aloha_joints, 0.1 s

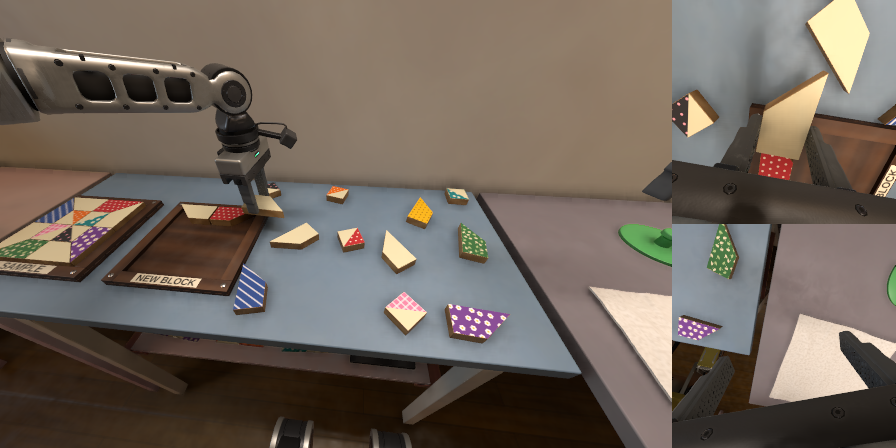R joints 125 68 -96 95 106 -115 4, 390 -380 223, -1 0 -100, 44 -90 0, 110. L joints 115 39 -118 89 109 -79 -50, 496 213 70, 1 0 -100, -100 6 -1, 45. Torso joints 328. Base. Head 6 42. Camera 123 8 358, 73 7 -67, 10 -100 0
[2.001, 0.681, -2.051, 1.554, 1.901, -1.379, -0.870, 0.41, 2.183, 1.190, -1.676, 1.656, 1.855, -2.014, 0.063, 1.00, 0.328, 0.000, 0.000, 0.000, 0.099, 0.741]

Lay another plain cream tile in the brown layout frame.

[2.086, 0.887, -2.097, 1.814, 1.852, -1.389, -0.790, 0.32, 2.183, 1.192, -1.676, 1.658, 1.853, -2.013, 0.064, 1.00, 0.329, 0.000, 0.000, 0.000, 0.099, 0.740]
